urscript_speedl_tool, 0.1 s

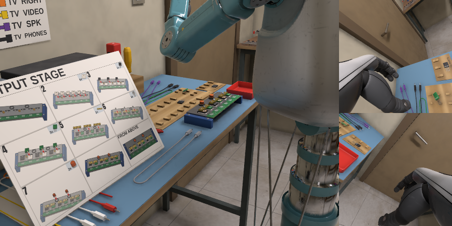R 548 277 1440, 1 100 0, -72 1 69, 42, tips 15 7 126, 16 85 127, 6 44 73. L 49 185 1326, -7 100 0, 0 0 -100, 57, tips 15 -13 125, 21 -84 126, 4 -87 125. Base. Camera 453, 0 37 93, 100 1 0

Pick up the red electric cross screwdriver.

speedl(in_tool([-0.001, 0.005, -0.005, 0.00, 0.00, 0.00]), a=5) # right
rq_move(107) # right
set_thumb([0.000, 0.000, 0.000]) # right
set_index([0.000, 0.000, 0.000]) # right
set_middle([0.000, 0.000, 0.000]) # right
speedl(in_tool([-0.237, 0.052, 0.018, 0.04, -0.08, 0.52]), a=5) # left
rq_move(84) # left
set_thumb([0.000, 0.000, 0.000]) # left
set_index([0.000, 0.000, 0.000]) # left
set_middle([0.000, 0.000, 0.000]) # left
set_base([0.000, 0.000, 0.00])
